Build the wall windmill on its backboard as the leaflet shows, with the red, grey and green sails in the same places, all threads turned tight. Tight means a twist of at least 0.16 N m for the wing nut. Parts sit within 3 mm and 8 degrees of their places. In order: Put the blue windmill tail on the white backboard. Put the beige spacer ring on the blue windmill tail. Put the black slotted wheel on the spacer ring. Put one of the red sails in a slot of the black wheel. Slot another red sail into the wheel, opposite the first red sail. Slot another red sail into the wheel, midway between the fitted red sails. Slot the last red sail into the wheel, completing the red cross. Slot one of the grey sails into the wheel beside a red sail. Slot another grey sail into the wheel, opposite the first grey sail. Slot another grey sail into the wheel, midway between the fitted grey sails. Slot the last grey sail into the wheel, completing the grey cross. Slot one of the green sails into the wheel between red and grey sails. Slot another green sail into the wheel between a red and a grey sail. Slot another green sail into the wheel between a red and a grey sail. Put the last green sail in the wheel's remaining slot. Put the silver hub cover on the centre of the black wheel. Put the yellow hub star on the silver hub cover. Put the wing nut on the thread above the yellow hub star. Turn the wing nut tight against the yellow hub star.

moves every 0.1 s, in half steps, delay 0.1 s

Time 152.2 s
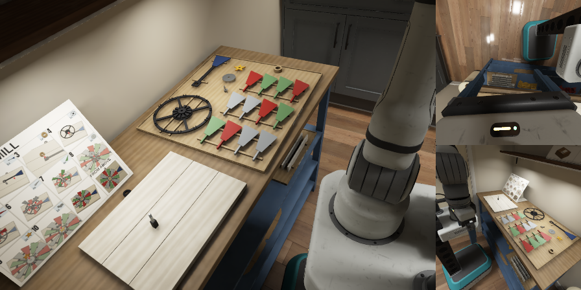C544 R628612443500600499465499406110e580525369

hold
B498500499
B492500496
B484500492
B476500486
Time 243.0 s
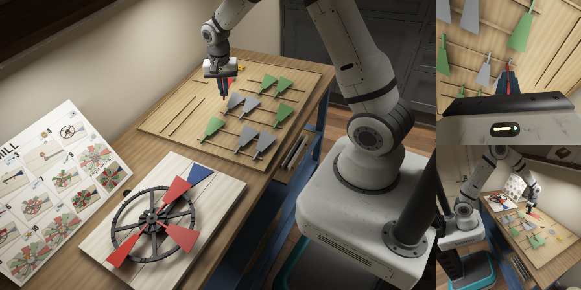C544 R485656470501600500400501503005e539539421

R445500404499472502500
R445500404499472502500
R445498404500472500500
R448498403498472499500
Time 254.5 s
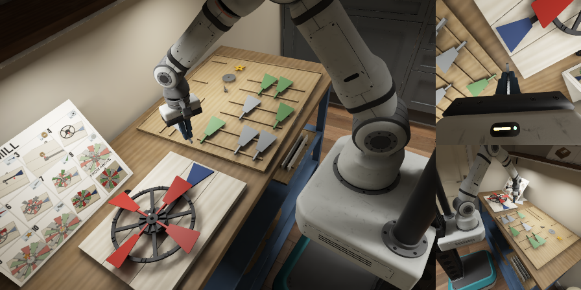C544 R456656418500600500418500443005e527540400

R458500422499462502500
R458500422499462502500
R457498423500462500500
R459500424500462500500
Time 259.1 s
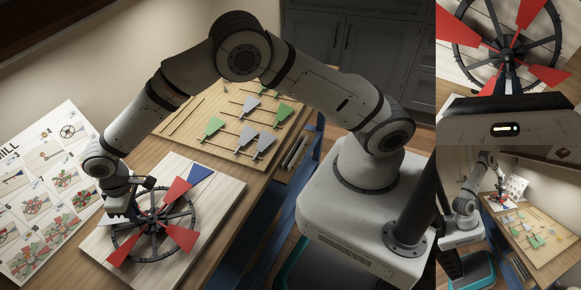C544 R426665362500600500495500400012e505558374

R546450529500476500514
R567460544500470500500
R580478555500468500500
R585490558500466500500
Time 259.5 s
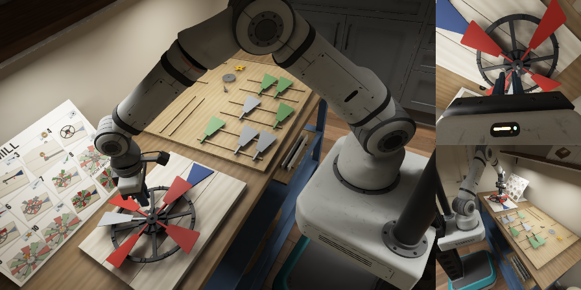C544 R442656373500600500518500402026e516546378

R587494558500466500500
R588498557503468499500
R588500557503468499500
R587500558500466500500
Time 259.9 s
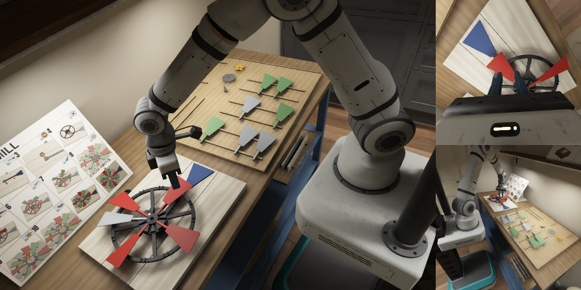C544 R458656383500600500539500408026e529537384

R587498558500466500500
R587498558501466498500
R588500557501466498500
R587500558503466499500
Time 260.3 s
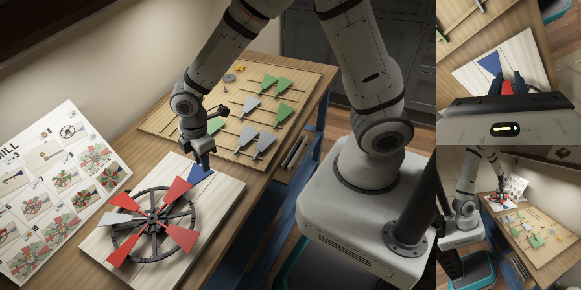C544 R477656396500600499561500421026e542531389

R589500559502468501500
R587502558500468500500
R587506558501466498500
R585516558503468499500
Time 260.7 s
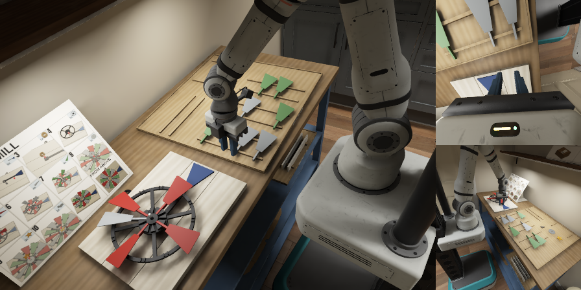C544 R496657408500600499579500438026e554527392

R580530555503472499500
R565546545501482498500
R546558534
R526556520
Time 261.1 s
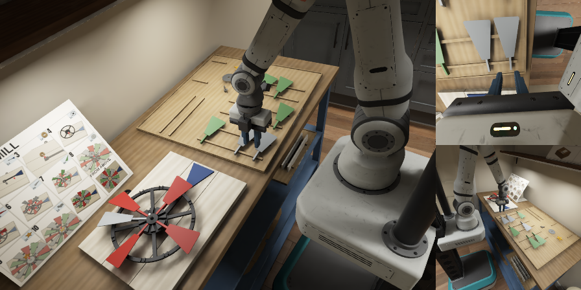C544 R510666417500600499587500450026e553527397

R512542508
R502522501
R500508500502500501500
R500500500
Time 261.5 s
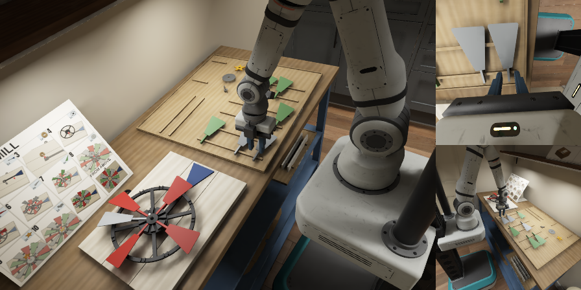C544 R512672418500600500587500450026e548529400

hold
hold
hold
hold
R498510499
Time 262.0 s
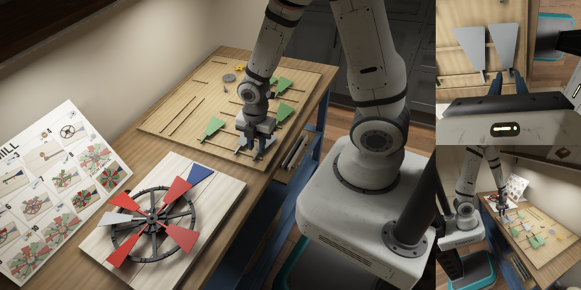C544 R512671418500600500587500450026e549529400

R498520499500502500500
R498524499
R500520500
hold
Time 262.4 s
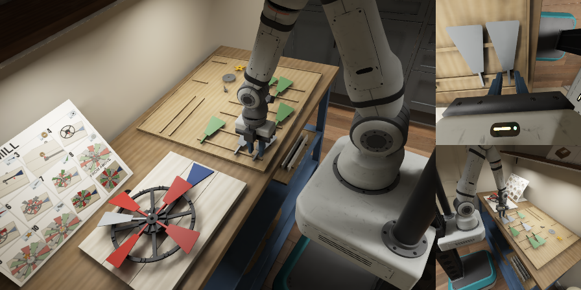C544 R511676418500600500586500449026e544531402

hold
hold
R501500498500500500474
hold
R500500500
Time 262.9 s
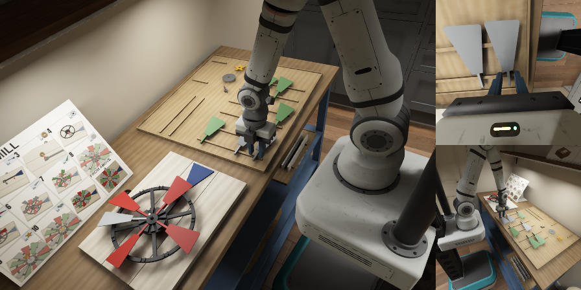C544 R511676418500600500586500449026e544532402

hold
hold
hold
hold
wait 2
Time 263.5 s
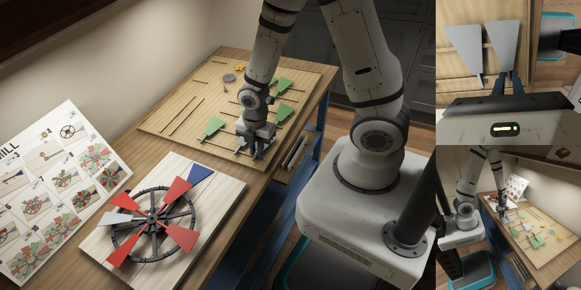C544 R511676418500600500586500449006e544532402

hold
hold
hold
R500482500
R498460499500502500500
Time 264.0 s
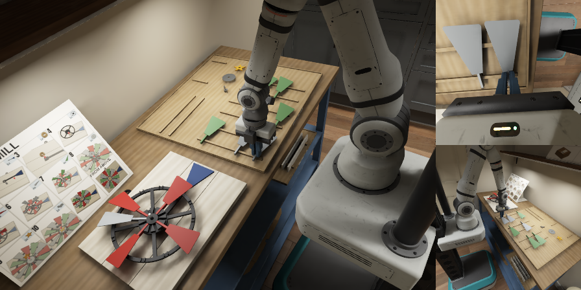C544 R511675418500600500586500449005e545531402

R493436492500512500500
R481426480500524500500
R459432462500532500500
R442448447498536499500
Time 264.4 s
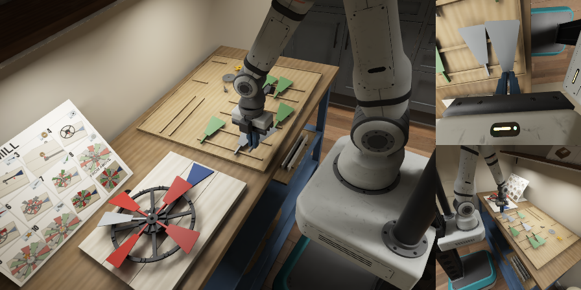C544 R505659413500600501575501434005e557526394

R431466437498536499500
R426482432498536499500
R424494429497536501500
R421500430497536501500
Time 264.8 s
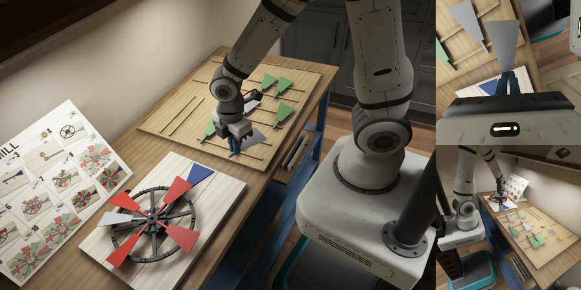C544 R489656398500600501555500416005e552527389

R423500431497536501500
R424500429497536501500
R424502429500536500500
R423502431500536500500
